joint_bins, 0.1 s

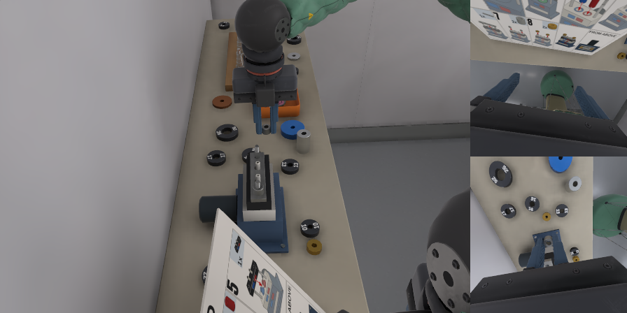R joints 116 46 -102 104 -72 92 -42, 748 -209 144, 0 0 -100, -99 -15 0, 17. L joints 120 61 -89 125 -62 103 -112, 553 263 233, 0 0 -100, 0 -100 0, 110. Torso joints 466. Camera 666 401 633, 18 -72 -67, -98 -17 -8

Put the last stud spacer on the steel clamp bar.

130 122 129 125 131 129 131 0 128 128 128 128 128 128 128 255 129
